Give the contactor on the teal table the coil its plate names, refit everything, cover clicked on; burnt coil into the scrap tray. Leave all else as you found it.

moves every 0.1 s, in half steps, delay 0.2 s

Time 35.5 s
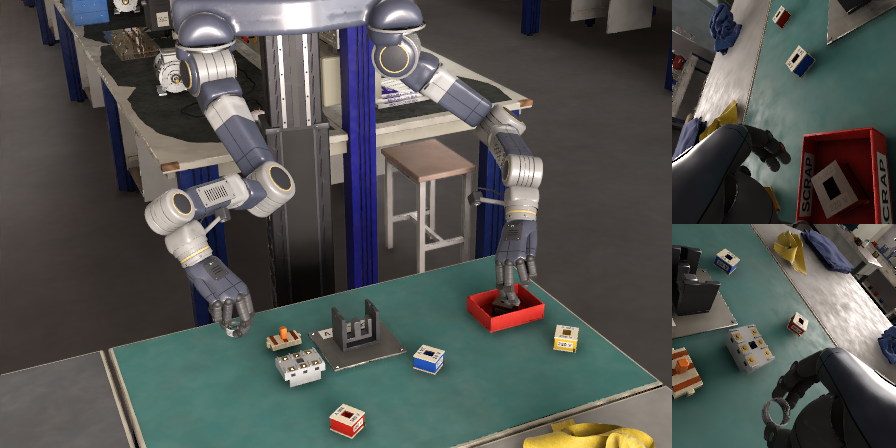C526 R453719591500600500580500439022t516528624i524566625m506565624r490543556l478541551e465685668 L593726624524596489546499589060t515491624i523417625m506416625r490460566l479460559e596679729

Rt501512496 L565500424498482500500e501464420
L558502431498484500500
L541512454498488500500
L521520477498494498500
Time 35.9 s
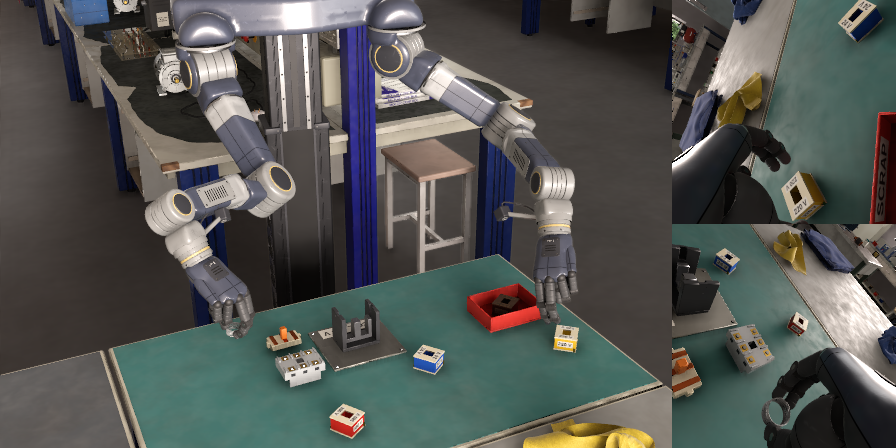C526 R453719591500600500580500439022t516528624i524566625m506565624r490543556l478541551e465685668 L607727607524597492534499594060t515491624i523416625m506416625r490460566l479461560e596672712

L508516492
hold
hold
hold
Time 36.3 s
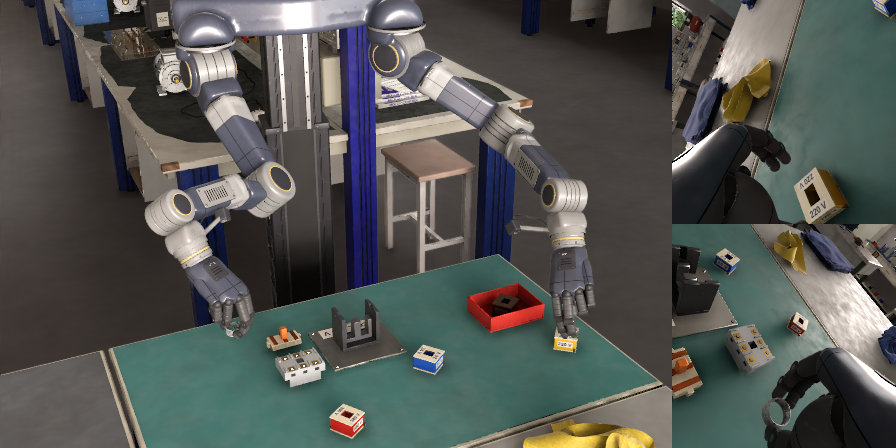C526 R453719591500600500580500439022t515528624i524566625m506565624r490543556l478541551e465685668 L610730604525597492532500595060t515491624i523416625m506416625r490460566l479461560e594672708

hold
hold
L496498502
hold
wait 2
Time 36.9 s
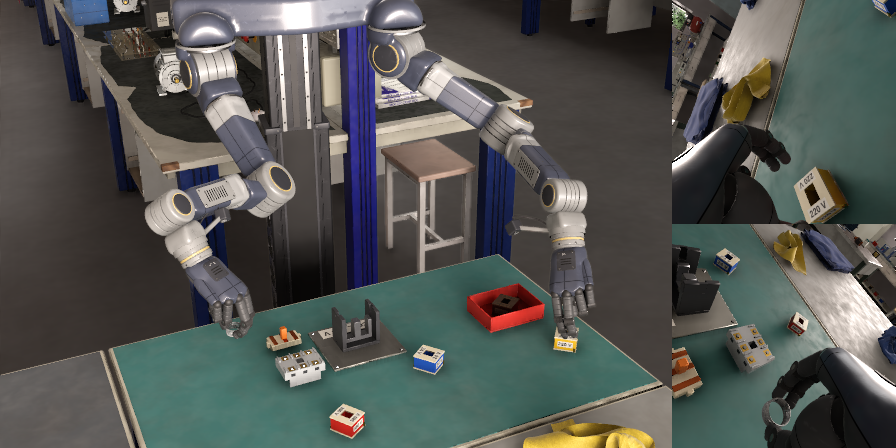C526 R453719591500600500580500439022t515528624i524566625m506565624r490543556l478541551e465685668 L610730604525597492532500595060t515491624i523416625m506416625r490460566l479461560e594672708

L494508508t501497500i500502500m500501500
L491518514t501492500i500504500m500503500r500500499l500500499
L493528512t500497500i500502500m500501500r500501500l501500500
L498534508t500493500i500504501m500504500r500500499l500500499
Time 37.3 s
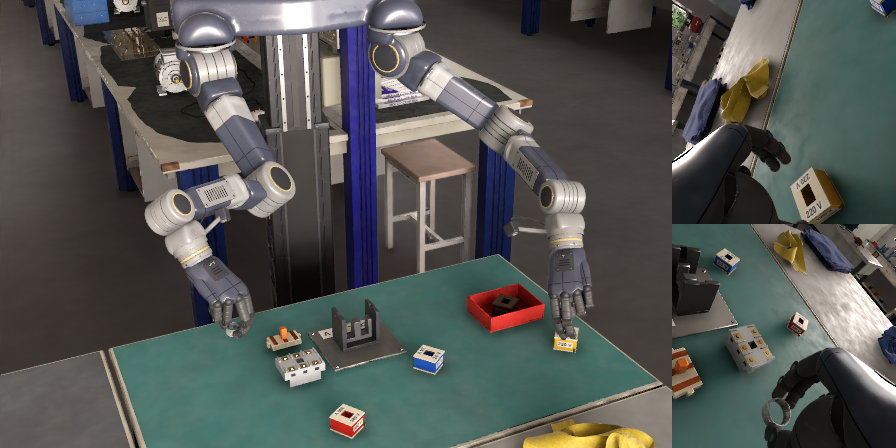C526 R453719591500600500580500439022t515528624i524566625m506565624r490543556l478541551e465685668 L609732605525597492532500595056t515488624i523418625m506417625r490460566l479461560e594673709

L498530504t500496500i500505500m500505500r500500501l500500501
L498520502
L498510502t500497500i500505500m500505500
Lt500496500i500504500m500504500
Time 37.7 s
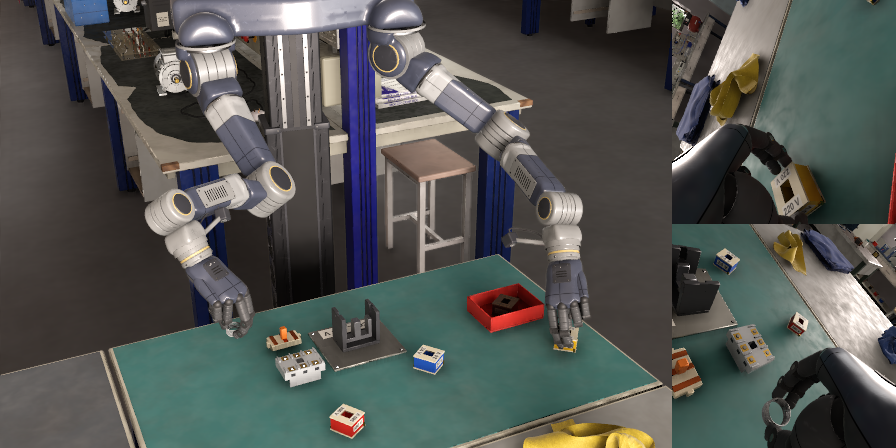C526 R453719591500600500580500439022t515528624i524566625m506565624r490543556l478541551e465685668 L609739606525597492532500595045t515483624i523424625m506422625r490460566l479461560e592676709

Lt500501500i500504500m500504500
Li500502500m500504500
Li501500500m500505500
L498498502i500499500
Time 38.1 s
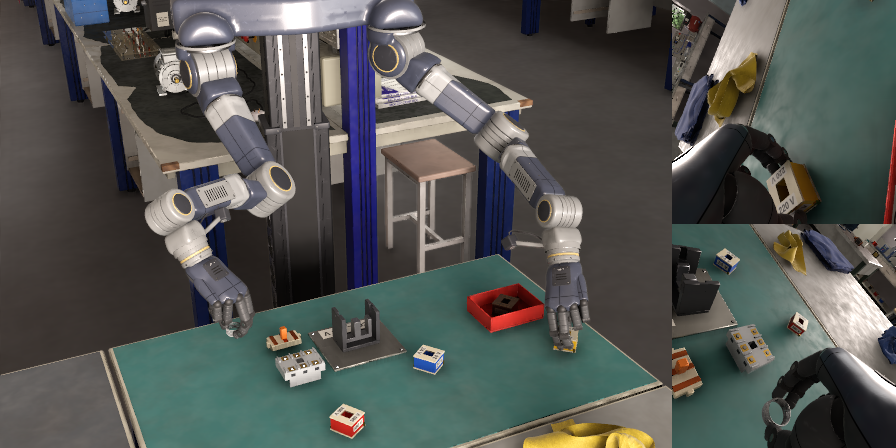C526 R453719591500600500580500439022t515528624i524566625m506565624r490543556l478541551e465685668 L609739606525597492532500595041t515483624i523427625m506427625r490460566l478461560e591676709

Lt501488498i500505499m500504499r500500499l500500499
Lt502476495i499511498m500508497r500500497l501500497
Lt503467491i499515497m500513495
Lt502469491r500500497l501499497
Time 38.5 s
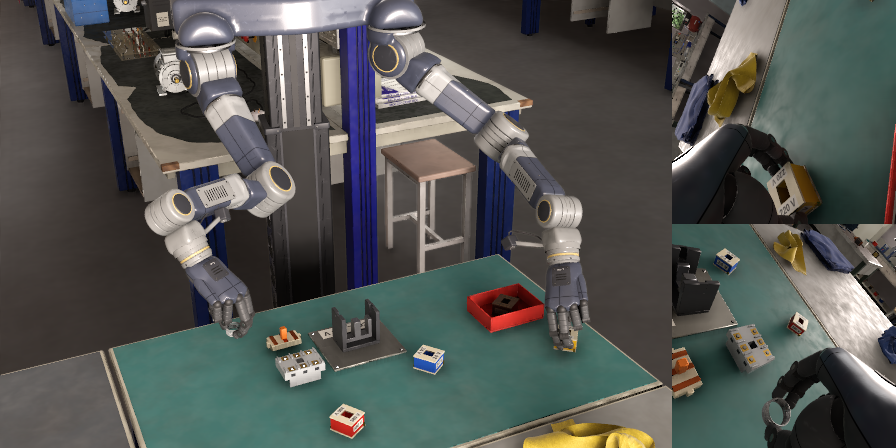C526 R453719591500600500580500439022t515528624i524566625m506565624r490543556l478541551e465685668 L609739606525597492532500595038t515481624i524428625m506428625r490460565l479461559e591676709

L498496502t502469491i498516496m499515495r500500497l501499497
L496484502r500500497
L492470502500498500500r500500497l500500498
L470458502498494500500r500500497l500500498e514488509
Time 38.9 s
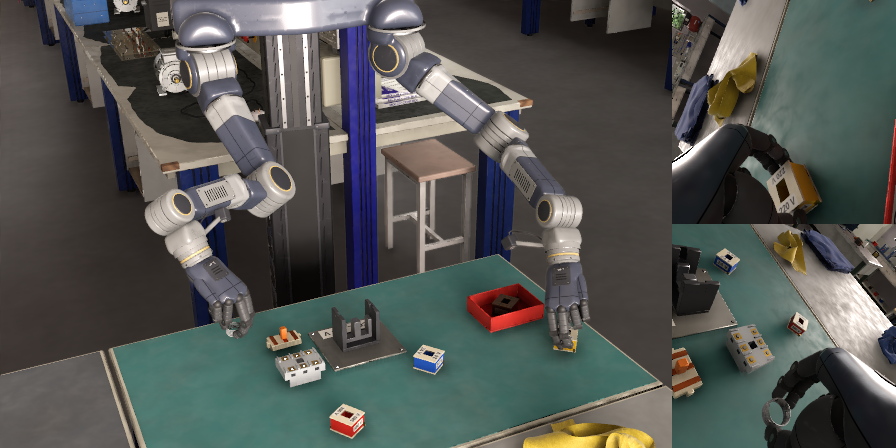C526 R453719591500600500580500439022t515528624i524566625m506565624r490543556l478541551e465685668 L609738606525597492531500595037t515480624i524429625m506429625r490460561l479460555e592676709

L442454505500488500500
L416462505500484500500r500499497l500499498
L403474506500480500500
L397482506500480500500
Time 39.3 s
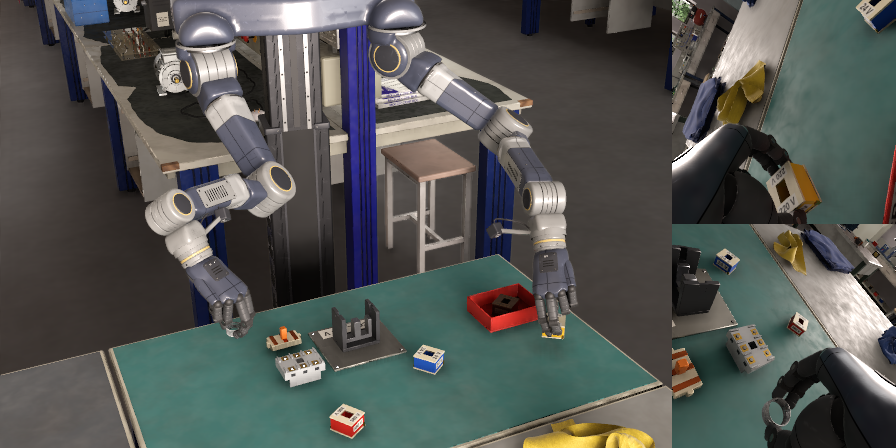C526 R453719591500600500580500439022t515528624i524566625m506565624r490543556l478541551e465685668 L598730606525596494524500597036t515480624i523429625m505429625r491460558l479460553e594675712

L398482504500480500500r499499499l500499499
L398482504500478500500e478514473
L399480506500478500500e474510464
L399480506500478500500r500498499e468508460
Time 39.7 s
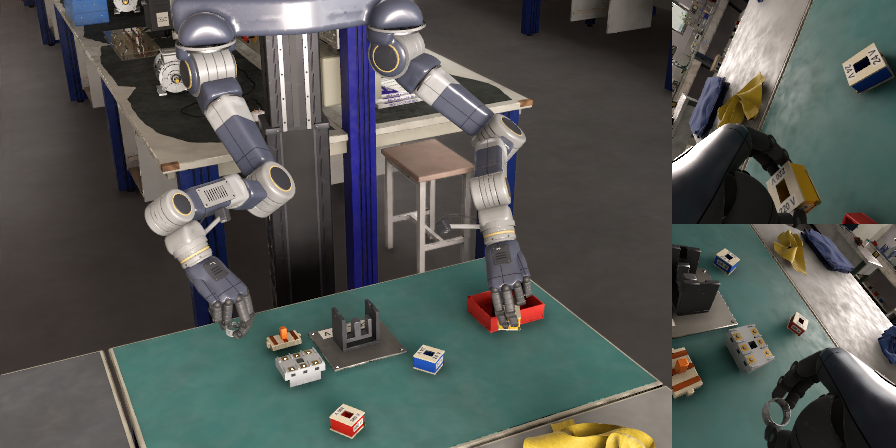C526 R453719591500600500580500439022t515528624i524566625m506565624r490543556l478541551e465685668 L576726607526596498509500600036t515480624i523429625m505429625r490459557l478459551e589679709

L400480504500480502500e463506454
L399482506500480500500e459504447
L399482506500478500500e455500443
L399482506500478500500e449496441
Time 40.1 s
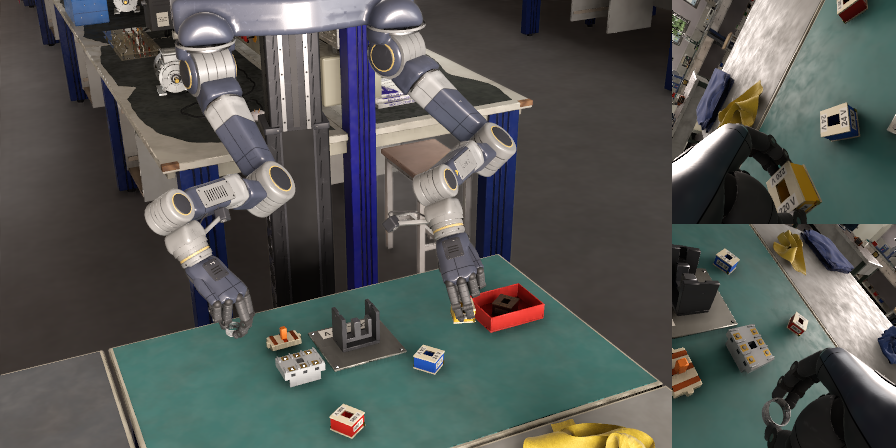C526 R453719591500600500580500439022t515528624i524566625m506565624r490543556l478541551e465685668 L554723609526596502493500600036t515480624i523429625m505429625r490457556l478458551e582681700

L399480506500480500500e444492439
L399482506500480500500e435490440
L402482504500480500500e429486442
L401482506500480500500e423482443
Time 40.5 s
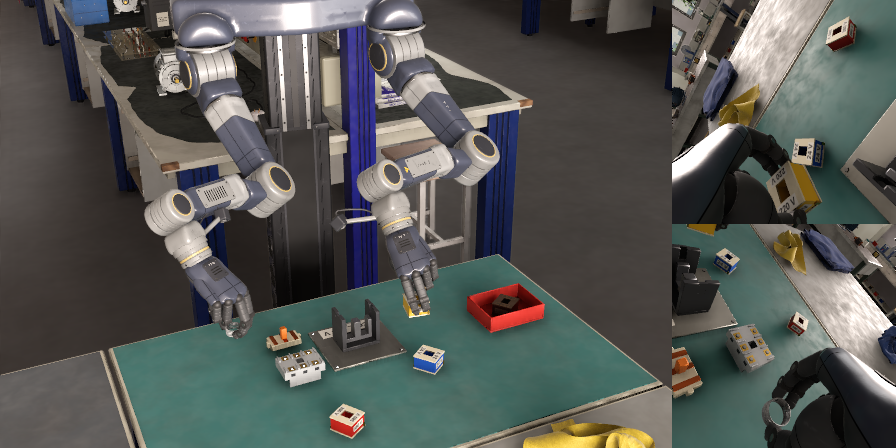C526 R453719591500600500580500439022t515528624i524566625m506565624r490543556l478541551e465685668 L532719610526596506477500597036t515480624i523429625m505429625r490457556l478458551e569680688

L403486506500480500500e421482449
L422506505500484500500
L444528505500490500500
L472536502500494500500
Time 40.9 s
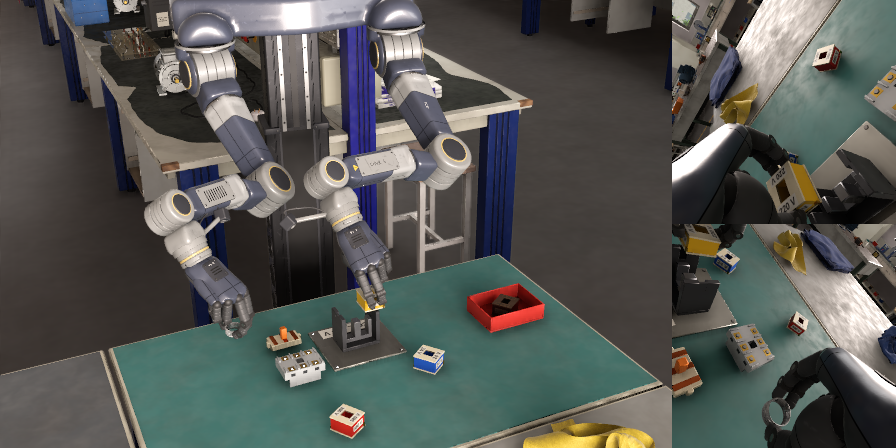C526 R453719591500600500580500439022t515528624i524566625m506565624r490543556l478541551e465685668 L512718611525596510463500593036t515480624i523429625m505429625r490457556l478458551e553677678

L492530502500498502500
L502518502t501469491m500515495
hold
Rt502512498
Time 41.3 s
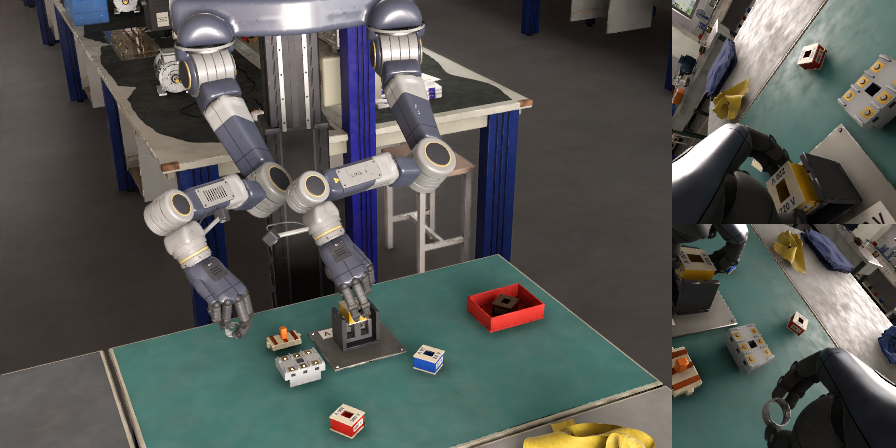C526 R453719591500600500580500439022t515528624i524566625m506565624r490543556l478541551e465685668 L508724611524596511461500592036t515480624i523429625m506429625r490457556l478458551e549679678

hold
hold
hold
L502496502
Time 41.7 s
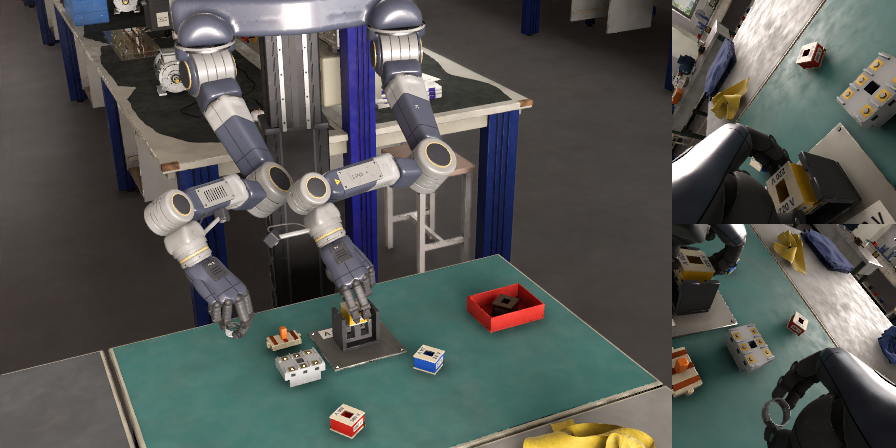C526 R453719591500600500580500439022t516528624i524566625m506565624r490543556l478541551e465685668 L509725611524597511461500592036t514480624i523429625m506429625r490457556l478458551e549679678

hold
L502498502
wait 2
L502500504
L502502506498498500500
L502510504
L502518504
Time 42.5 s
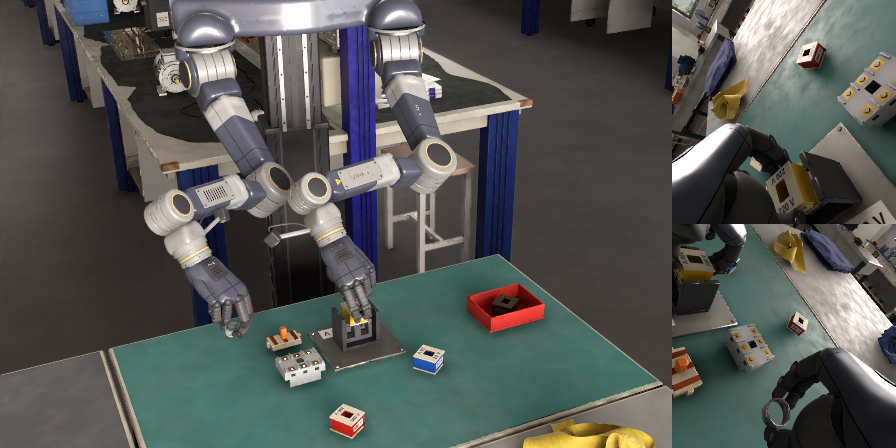C526 R453719591500600500580500439022t516528624i524566625m506565624r490543556l478541551e465685668 L509725611524597510461500592036t514480624i523429625m506429625r490457556l478458551e549679678

L500524504t503469491
L500524502
L502514502
L502504502
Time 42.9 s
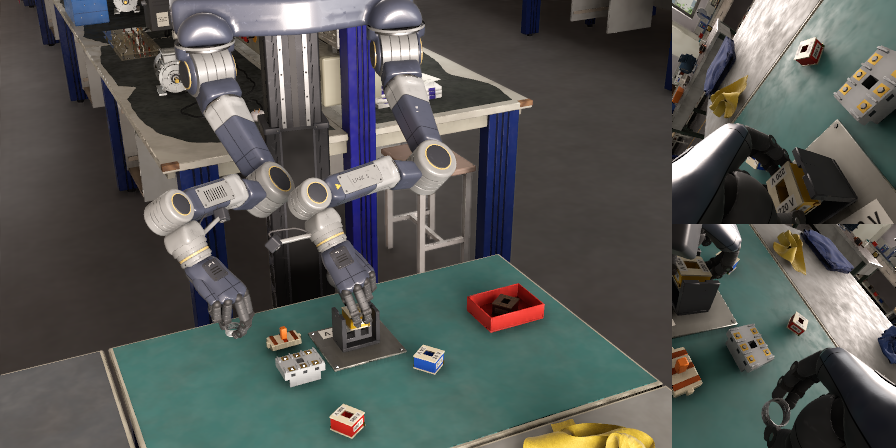C526 R453719591500600500580500439022t516528624i524566625m506565624r490543556l478541551e465685668 L509729612524597510460500592036t514480624i523429625m506429625r490457556l478458551e549681679

hold
hold
L500508502
L500518504
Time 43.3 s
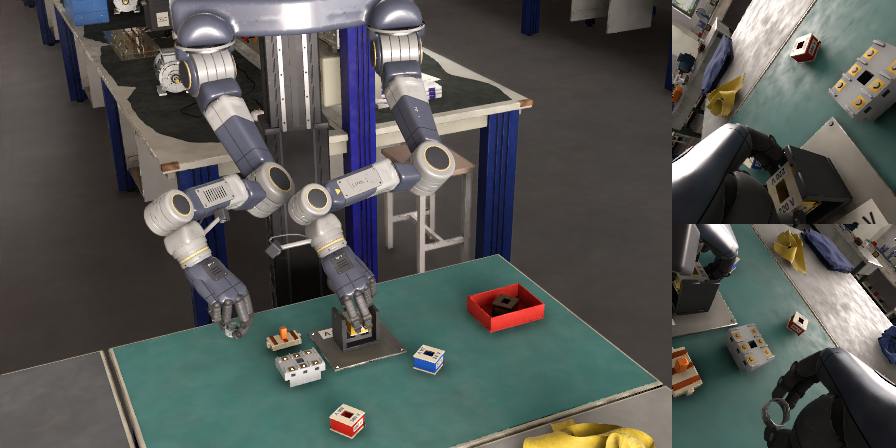C526 R453719591500600500580500439022t516528624i524566625m506565624r490543556l478541551e465685668 L509730612524597510460500592036t514480624i523429625m506429625r490457556l478458551e549681680

L500526504
L500528504
L500526504e500502502
L502530506500500502500t505469490
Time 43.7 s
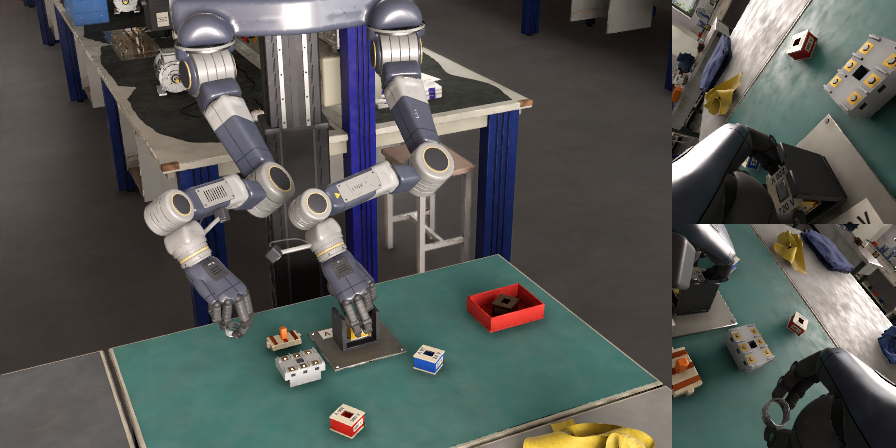C526 R453719591500600500580500439022t516528624i524566625m506565624r490543556l478541551e465685668 L509734612524597510460501592036t514480624i523429625m506429625r490457556l478458551e548682681

L502530504
hold
L502520504
L502510506
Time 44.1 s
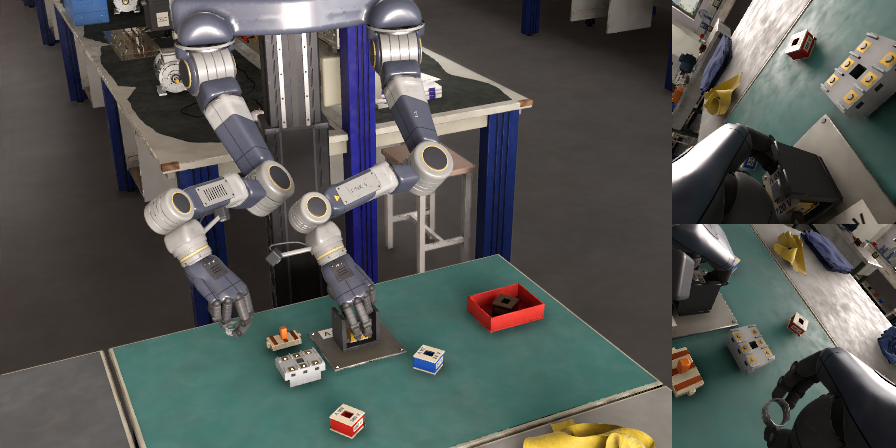C526 R453719591500600500580500439022t516528624i524566625m506565624r490543556l478541551e465685668 L509735611524597508460502592036t512480624i523430625m505429625r490457556l478458551e548682680

L502502504
L502496504
L502494504
hold
